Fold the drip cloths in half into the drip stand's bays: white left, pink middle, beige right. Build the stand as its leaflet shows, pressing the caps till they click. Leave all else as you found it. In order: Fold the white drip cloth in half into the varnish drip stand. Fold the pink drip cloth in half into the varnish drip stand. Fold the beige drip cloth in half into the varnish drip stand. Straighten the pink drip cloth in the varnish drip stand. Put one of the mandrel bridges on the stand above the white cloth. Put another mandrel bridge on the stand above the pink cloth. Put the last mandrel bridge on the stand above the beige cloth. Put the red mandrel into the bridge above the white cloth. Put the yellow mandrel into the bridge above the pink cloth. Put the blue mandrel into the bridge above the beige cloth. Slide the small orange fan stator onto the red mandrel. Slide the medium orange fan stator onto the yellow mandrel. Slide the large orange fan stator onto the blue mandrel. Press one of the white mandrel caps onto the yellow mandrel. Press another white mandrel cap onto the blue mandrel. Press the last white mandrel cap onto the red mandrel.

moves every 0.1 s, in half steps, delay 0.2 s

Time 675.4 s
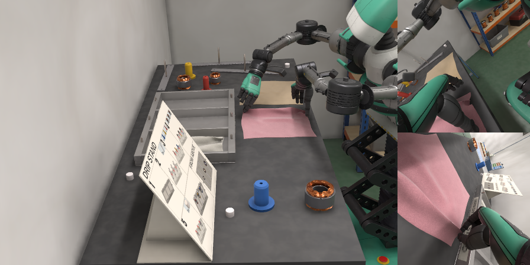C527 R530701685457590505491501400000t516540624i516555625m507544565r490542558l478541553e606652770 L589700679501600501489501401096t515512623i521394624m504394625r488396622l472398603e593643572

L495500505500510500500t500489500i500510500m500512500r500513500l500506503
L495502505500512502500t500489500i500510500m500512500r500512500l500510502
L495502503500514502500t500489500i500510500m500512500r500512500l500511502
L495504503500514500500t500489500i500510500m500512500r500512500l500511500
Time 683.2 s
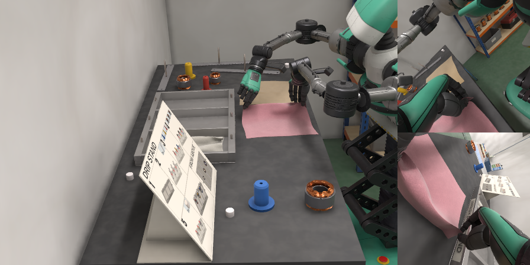C527 R530696684458590504492501400000t516540624i516555625m507544565r490542558l478541553e605651770 L586695680500600501481501402000t515454622i519442625m503442625r487448621l473446609e592645574

R499470494500498500500 L499472496500494500500m501510495
R497468495500498500500 L499472496500494500500
R497470497 L497470497
R500470498 L498468499498498499500
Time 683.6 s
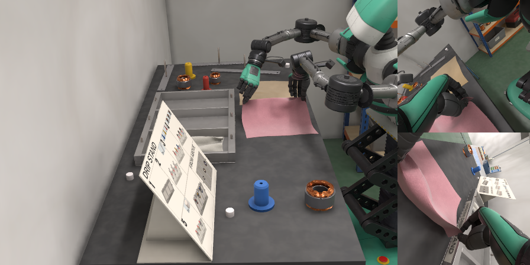C527 R529689682458591502495500400000t516540624i516555625m507544565r490542558l478541553e604650769 L586689679500600501486500401000t515454622i519442625m503442625r487448621l473446609e593640573

R500470498 L498470499
R500470498 L500468500500500500500
R498470499 L500468498
R498468499 L498468499
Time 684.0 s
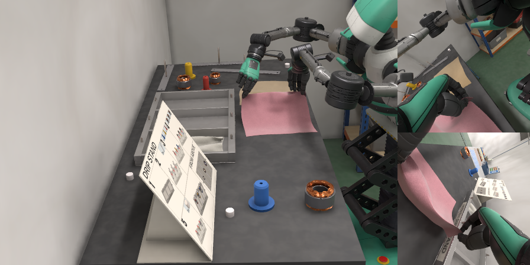C527 R529683682458591502495500400000t516540624i516555625m507544565r490542558l478541553e603648768 L585683679500600500487500401000t515454622i519442625m503442625r487448621l473446609e594638573

R497468497 L498470499
R499470496 L498470500e504484499
R500470498 L500470498
R500470500e497488497 L500468498
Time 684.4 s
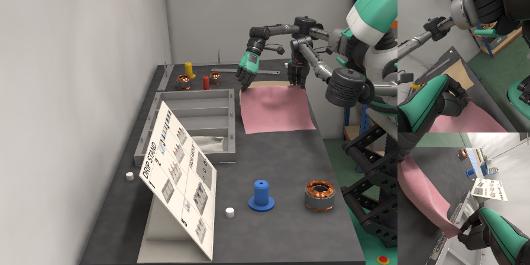C527 R528676681458591502495500400000t516540624i516555625m507544565r490542558l478541553e601647767 L585676679500600500487500401000t515454622i519442625m503442625r487448621l473446609e594635573

R498470499e494484493 L500468500
R498468499 L498468500
R500470498 L498470499
R498468499 L498470499
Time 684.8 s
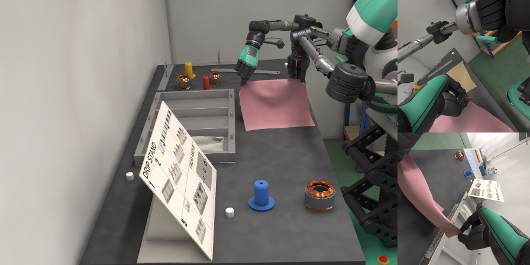C527 R528670681458591502495500400000t516540624i516555625m507544565r490542558l478541553e600644766 L584669678500600500487500401000t515454622i519442625m503442625r487448621l473446609e595632574

R498468499 L498468499
R498468499 L498468500
R500468498 L500468500
R500468500 L500468498
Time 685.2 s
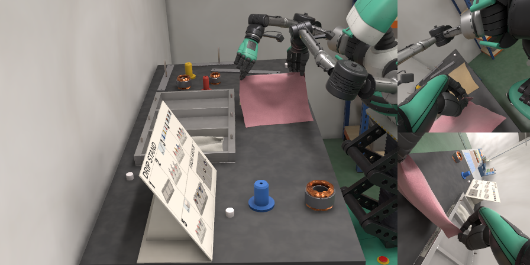C527 R527664681458591502495500400000t516540624i516555625m507544565r490542558l478541553e599643765 L584664678500600500487500401000t515454622i519442625m503442625r487448621l473446609e595631574

R498470500 L500470498e505482503
R498470499 L498470500
R498468499 L498468500
R498468500 L500470500
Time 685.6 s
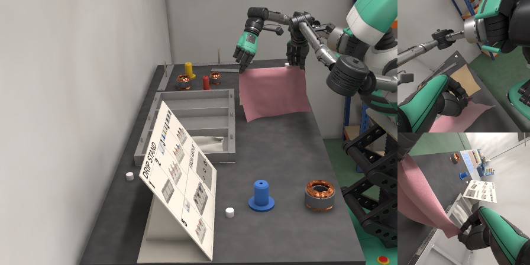C527 R527657681458591502495500400000t516540624i516555625m507544565r490542558l478541553e598641764 L583657678500600500487500401000t515454622i519442625m503442625r487448621l473446609e596628575

R498468499 L498470500
R498470499 L498470500
R498468500 L498468499
R498468500 L500468500
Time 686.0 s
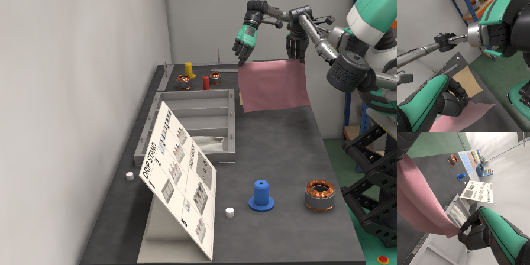C527 R526650680458591502495500400000t516540624i516555625m507544565r490542558l478541553e596638761 L583650678500600500487500401000t515454622i519442625m503442625r487448621l473446609e596625577

R500468498e496482491 L500470500e501494506
R500472500 L500472500e505486505
R498476500 L498478500e507482504
R498482500 L498482500e505488503
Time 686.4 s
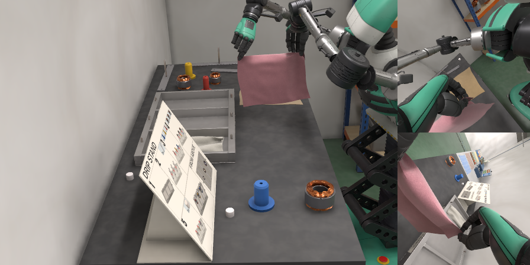C527 R526643680458591502495500400000t516540624i516555625m507544565r490542558l478541553e595635759 L582643678500600500487500401000t515454622i519442625m503442625r487448621l473446609e597623578

R500490500
hold
hold
hold
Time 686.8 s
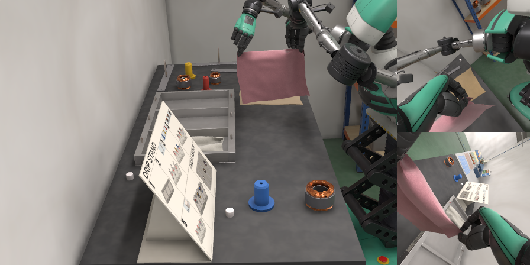C527 R526641680458591502495500400000t516540624i516555625m507544565r490542558l478541553e595634759 L582641678500600500487500401000t515454622i519442625m503442625r487448621l473446609e597621579

hold
hold
hold
hold
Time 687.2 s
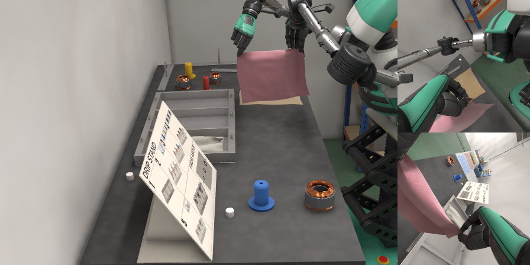C527 R525641680458591502495500400000t516540624i516555625m507544565r490542558l478541553e595634759 L582641678500600500487500401000t515454622i519442625m503442625r487448621l473446609e597621579

hold
hold
hold
hold
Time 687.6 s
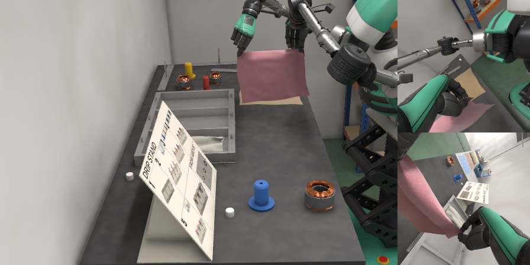C527 R525641680458591502495500400000t516540624i516555625m507544565r490542558l478541553e595634759 L582641678500600500487500401000t515454622i519442625m503442625r487448621l473446609e597621579

hold
hold
hold
hold
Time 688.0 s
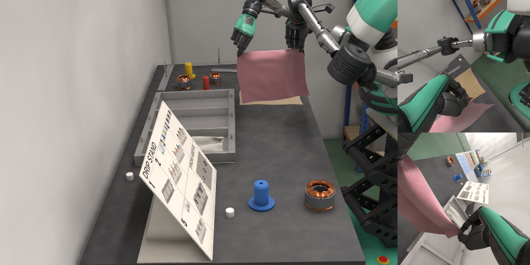C527 R525641680458591502495500400000t516540624i516555625m507544565r490542558l478541553e595634759 L582641678500600500487500401000t515454622i519442625m503442625r487448621l473446609e597621579

hold
hold
hold
hold
hold
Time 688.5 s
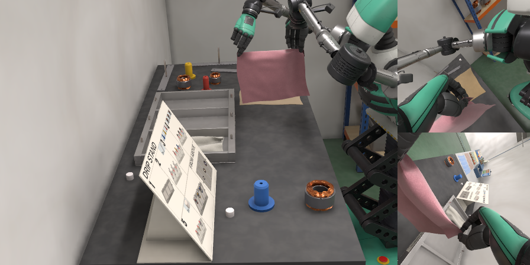C527 R525641680458591502495500400000t516540624i516555625m507544565r490542558l478541553e595634759 L582641678500600500487500401000t515454622i519442625m503442625r487448621l473446609e597621579

hold
hold
hold
hold
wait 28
